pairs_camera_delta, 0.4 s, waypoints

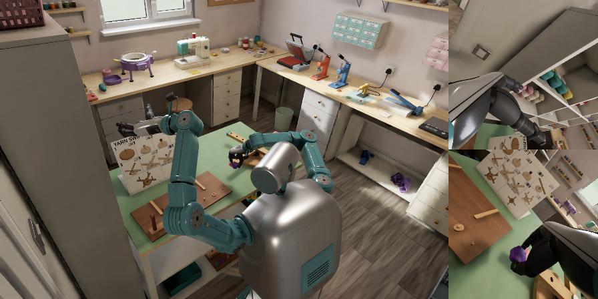R 61 79 1528, -3 80 60, -78 -39 48, 18, tips 16 23 124, 15 69 125, 6 44 63. L -304 -112 942, -59 -45 67, 76 -60 27, 96, tips 15 12 123, 21 -106 124, 4 -106 125. Base. Camera 1120, 3 -80 -60

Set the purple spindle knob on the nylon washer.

R: position x=+84 y=-95 z=+72 rotation rx=-0.3 ry=+12.6 rz=+9.5 grip=-15 thumb thumb_x=+2 thumb_y=+19 thumb_z=-5 index index_x=+3 index_y=-19 index_z=-5 middle middle_x=+0 middle_y=+0 middle_z=+0 | L: position x=+0 y=+0 z=+0 rotation rx=+0.0 ry=+0.0 rz=-0.1
